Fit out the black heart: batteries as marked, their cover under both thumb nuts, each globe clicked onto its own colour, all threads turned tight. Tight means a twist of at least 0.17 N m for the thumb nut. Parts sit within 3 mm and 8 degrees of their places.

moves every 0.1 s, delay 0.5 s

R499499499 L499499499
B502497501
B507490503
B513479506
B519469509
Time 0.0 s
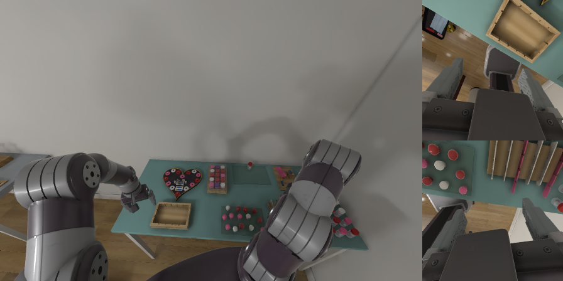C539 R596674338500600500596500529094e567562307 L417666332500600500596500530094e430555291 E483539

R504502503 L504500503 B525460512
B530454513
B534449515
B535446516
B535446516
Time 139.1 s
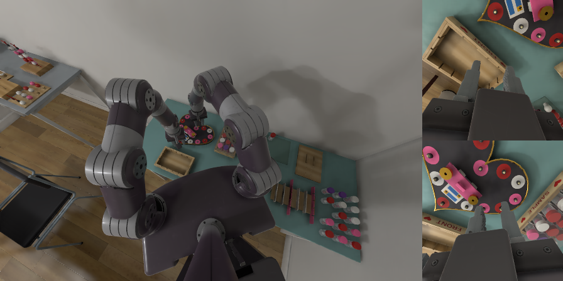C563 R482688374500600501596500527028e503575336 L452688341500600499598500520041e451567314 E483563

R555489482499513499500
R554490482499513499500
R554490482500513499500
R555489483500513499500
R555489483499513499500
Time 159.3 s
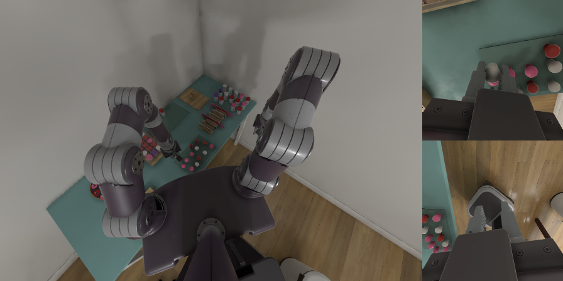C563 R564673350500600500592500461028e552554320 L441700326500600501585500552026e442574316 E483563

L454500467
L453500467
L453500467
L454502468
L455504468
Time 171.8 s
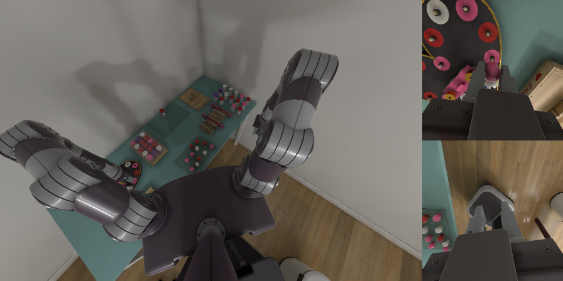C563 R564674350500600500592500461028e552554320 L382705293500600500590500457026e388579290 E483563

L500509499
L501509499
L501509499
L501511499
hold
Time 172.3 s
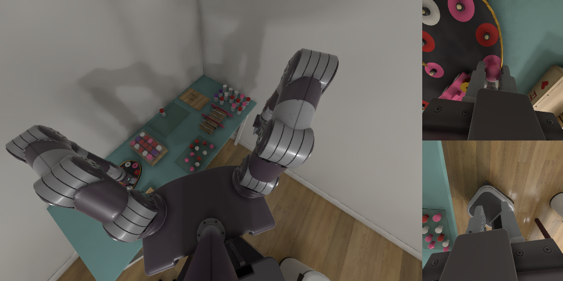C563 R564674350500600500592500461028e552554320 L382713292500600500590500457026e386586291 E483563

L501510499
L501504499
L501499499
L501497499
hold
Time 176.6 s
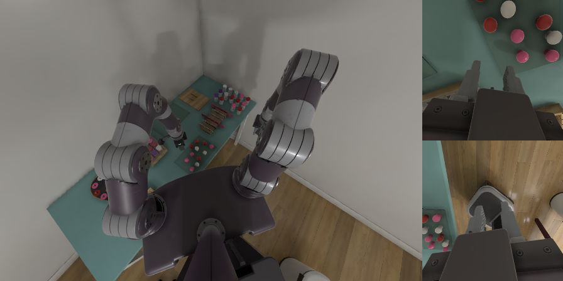C563 R564674350500600500592500461028e552554320 L454697343499600499531499405041e453575319 E483563

hold
hold
L500501498
L500510498
L499519498
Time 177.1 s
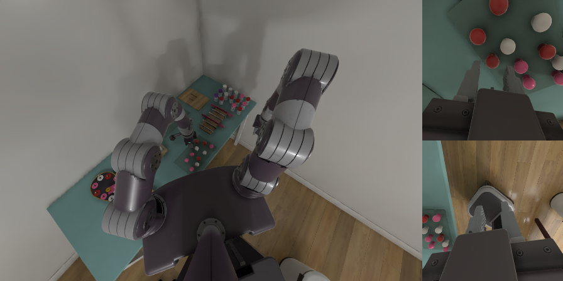C563 R564674350500600500592500461028e552554319 L464707350500600500518500402041e459586322 E483563

L499522499
L499520499
L499512499
L499503498500500500500
hold
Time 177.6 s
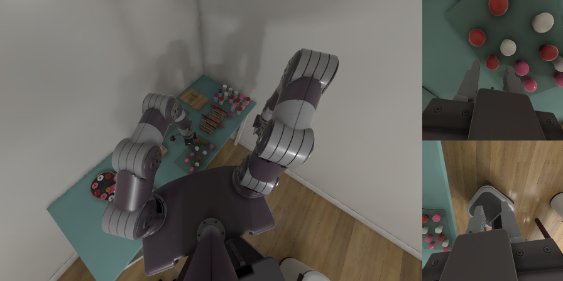C563 R564674350500600500592500461028e552554320 L464709350500600500518500402041e460588323 E483563

L500499499
L500499499500500500460
hold
hold
hold
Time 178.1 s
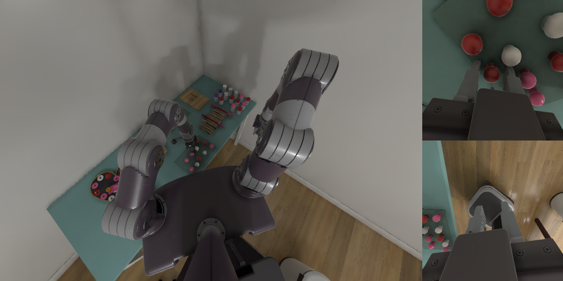C563 R564674350500600500592500461028e552554320 L464718349500600500518500402041e460596324 E483563

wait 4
L499499499
hold
hold
L499490499
L498479499
L495466498500498500500
L490460494500495500500
L478462487500492500500
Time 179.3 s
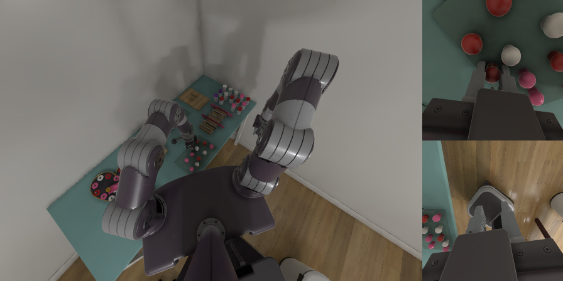C563 R564674350500600500592500461028e552554320 L464718349500600500518500402026e460596324 E483563

L465471480499490500500
L456483476499489500500
L452492474500489500500
L451497473500489501500
L451499473499489501500
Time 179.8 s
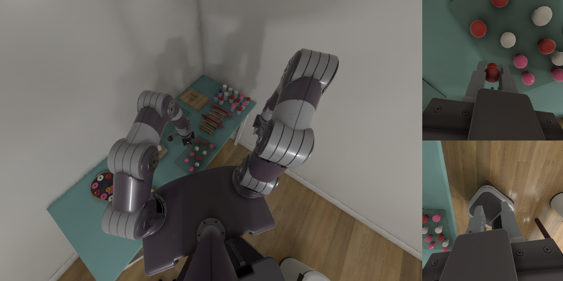C563 R564674350500600500592500461028e552554320 L461703348500600501522501403026e458584321 E483563

L452499473499489500500
L451499473500488500500
L451500473500488501500
L451500472500489501500
L451500472500489501500
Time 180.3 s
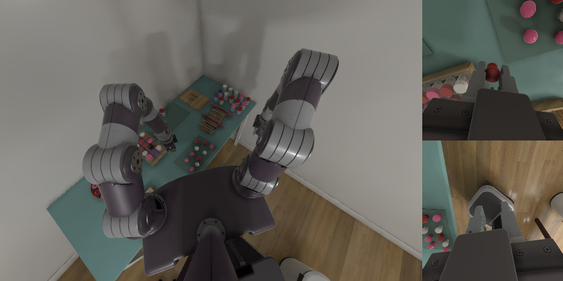C563 R564674350500600500592500461028e552554320 L437696335500600500541500409026e441572316 E483563

L451500472499489500500
L451502473499489500500
L451504473500488500500
L455509475500489501500
L461514478500490501500
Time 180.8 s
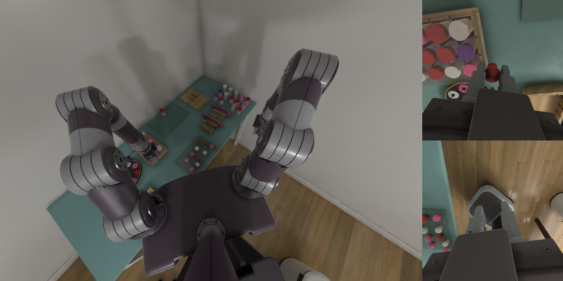C563 R564674350500600500592500461028e552554320 L412696321500600500559500419026e420571310 E483563

L475518486500493501500
L488518493500496501500
L496511497
hold
hold
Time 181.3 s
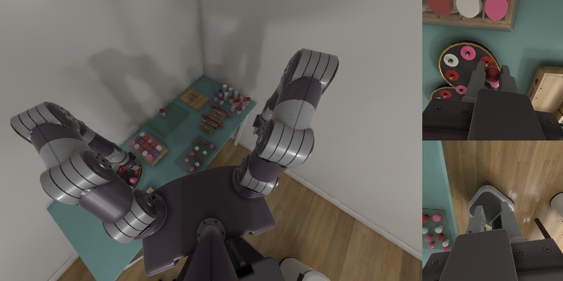C563 R564674350500600500592500461028e552554320 L388699308501600500574499433026e400573299 E483563

hold
L501500499
L501504499
L501510500
L501514500
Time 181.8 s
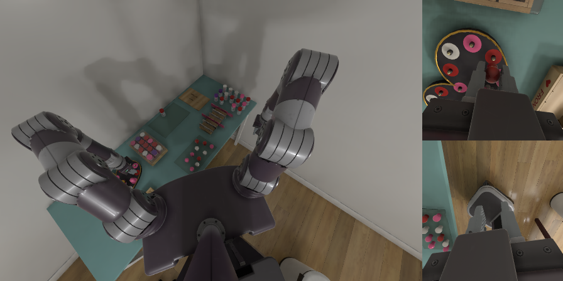C563 R564674350500600500592500461028e552554320 L383705305500600500578500437026e393580297 E483563

L501514499
L501512499
L501511499
L500509499
L500508499
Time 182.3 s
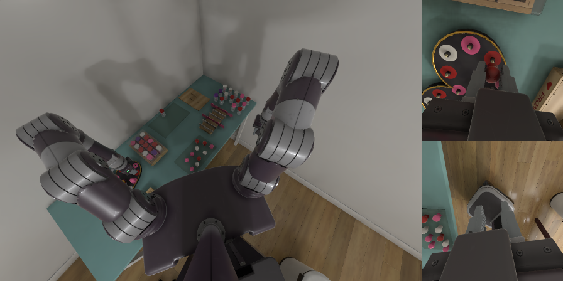C563 R564674350500600500592500461028e552554320 L383708305500600500578500437026e393582297 E483563

L500508499
L500510499
L500511499
hold
L500507498
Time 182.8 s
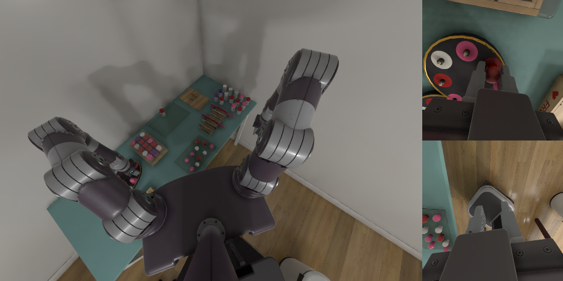C563 R564674350500600500592500461028e552554320 L383714305500600500578500437026e391588299 E483563

L500501498
L500498498
hold
L500497499
hold
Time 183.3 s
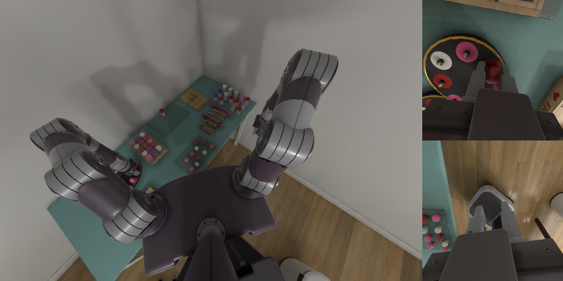C563 R564674350500600500592500461028e551555321 L382715306499600500578501437026e390589299 E483563

hold
L500499499500500500500
hold
hold
hold
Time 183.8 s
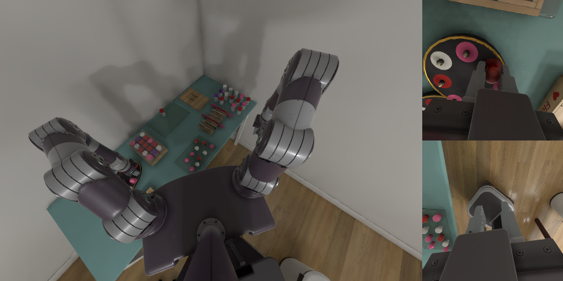C563 R564673350500600500592500461028e552554320 L383715305500600500578500437026e392588299 E483563

L501499499500500500511
hold
hold
L500499499
L500497499
L500489499
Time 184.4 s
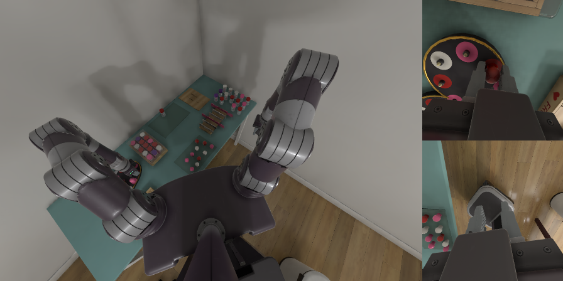C563 R564674350500600500592500461028e552554320 L383715305500600500578500437028e392589299 E483563

L501479500500499499500
L506470501500498499500
L513465502500497500504
L527470506500494500500
L541479510500492500500
L549487512500491499500
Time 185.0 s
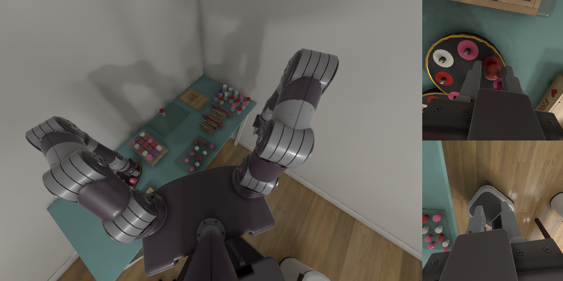C563 R564674350500600500592500461028e552554320 L383712305500600500578500437037e392587298 E483563

L552494513499491499500
L552497513499491499500
L552498513500491500500
L552498514501491500500
L552499513500491499500
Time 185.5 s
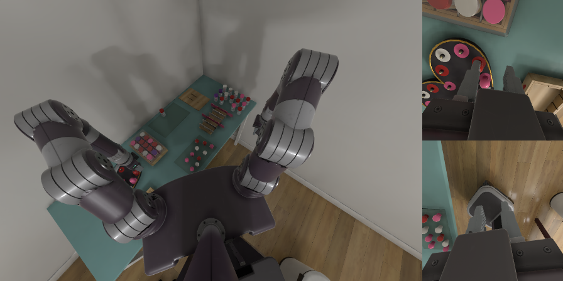C563 R564674350500600500592500461028e552554320 L397697309500600501584501445041e402572300 E483563

L553499514500491498500
L552500514500491498500
L552502514501490499500
L551506514500491499500
L545513512500492499500
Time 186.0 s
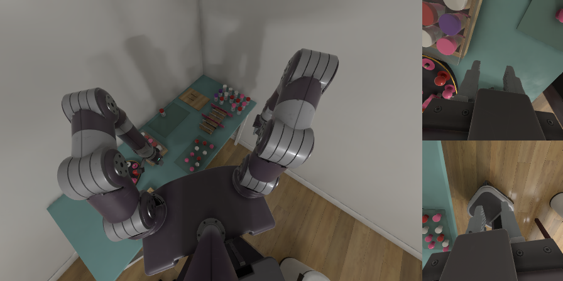C563 R564674350500600500592500461028e552554320 L424697316499600500592501460041e425570308 E483563

L534520509501493499500
L520521506501495499500
L507519502
L501511501500499499500
L500503500
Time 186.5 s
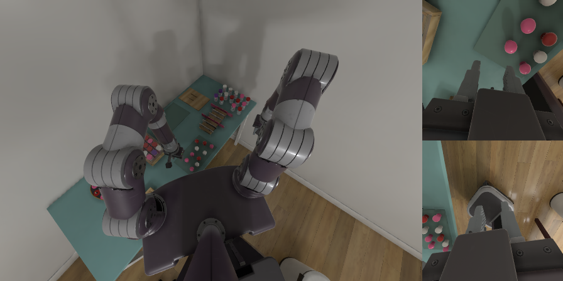C563 R564674350500600500592500461028e552554320 L451699323499600499597501476041e449572315 E483563

hold
hold
L500509500
L500519500
L500523499
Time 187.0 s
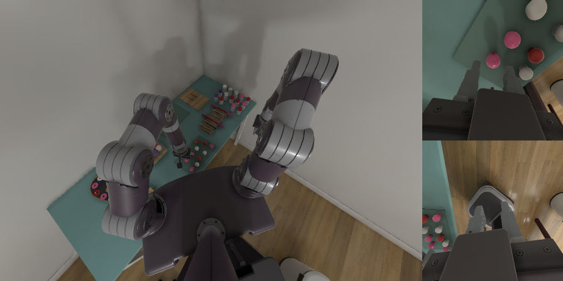C563 R564674350500600500592500461028e552554320 L458708325500600500598500482041e458581317 E483563

L500520499
L500511499
hold
hold
hold
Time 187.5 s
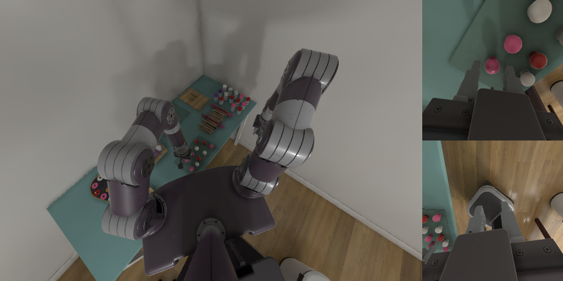C563 R564674350500600500592500461028e552554320 L458713325500600499598500482041e458586317 E483563

hold
L499500499501500500460
hold
hold
hold
hold
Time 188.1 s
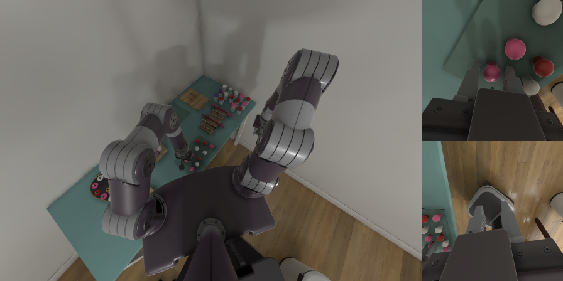C563 R564674350500600500592500461028e552554320 L459718325500600500598500482041e458591317 E483563

hold
hold
hold
L500489499
L499478499
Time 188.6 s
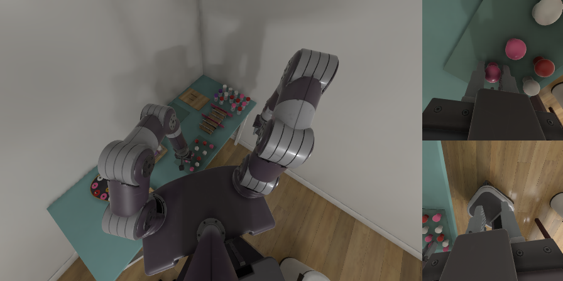C563 R564674350500600500592500461028e552554320 L459718325500600500598500482026e458592316 E483563

L495467499
L488460498
L474463495
L459472493499501500500
L449483493
L445493492
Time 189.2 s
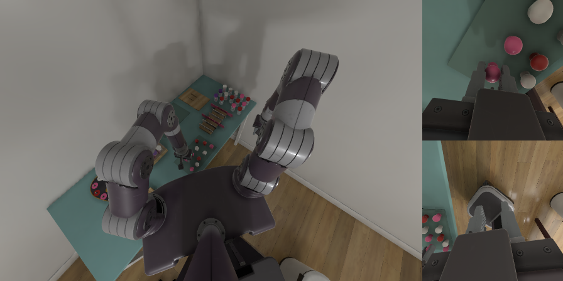C563 R564674350500600500592500461028e552554320 L458712325500600501598500482026e458587315 E483563

L444498491
L445500490
L445501491
L445502491
L447502491500501501500
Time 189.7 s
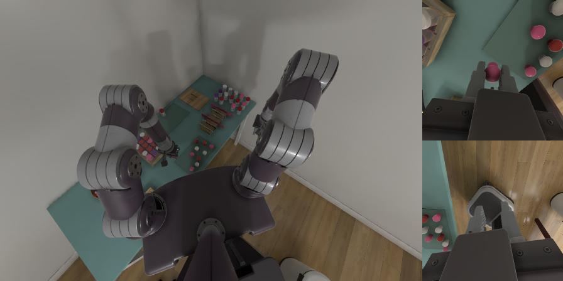C563 R564674350500600500592500461028e552554320 L440696324501600500598499481026e443571314 E483563

L449502491
L449503491
L447504491
L448508492
L453513493
